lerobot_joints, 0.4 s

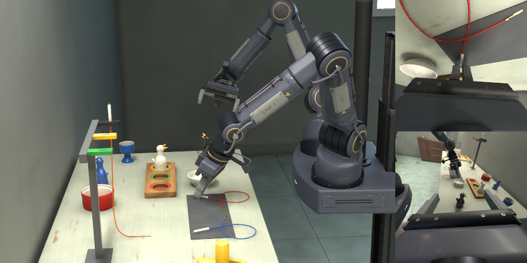R joints -2 22 -17 114 69 76 27, 428 -86 159, 14 97 -19, 96 -9 26, 110. L joints 47 20 29 109 -19 27 -32, 481 345 17, 43 -16 -89, 35 94 0, 5. Torso joints 388. Camera 411 2031 715, 4 -96 -29, -100 -3 -3
{"right_j1.pos": -1.7, "right_j2.pos": 22.3, "right_j3.pos": -17.1, "right_j4.pos": 113.8, "right_j5.pos": 69.5, "right_j6.pos": 76.2, "right_j7.pos": 27.1, "right_grip.pos": 100, "left_j1.pos": 47.1, "left_j2.pos": 20.0, "left_j3.pos": 28.6, "left_j4.pos": 108.9, "left_j5.pos": -19.1, "left_j6.pos": 27.2, "left_j7.pos": -32.4, "left_grip.pos": 5, "t1.pos": 388.1}

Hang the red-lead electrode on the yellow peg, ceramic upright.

{"right_j1.pos": -1.7, "right_j2.pos": 22.2, "right_j3.pos": -17.1, "right_j4.pos": 113.8, "right_j5.pos": 69.5, "right_j6.pos": 76.2, "right_j7.pos": 27.1, "right_grip.pos": 100, "left_j1.pos": 47.8, "left_j2.pos": 13.4, "left_j3.pos": 30.5, "left_j4.pos": 108.1, "left_j5.pos": -14.9, "left_j6.pos": 30.3, "left_j7.pos": -31.9, "left_grip.pos": 0, "t1.pos": 388.1}
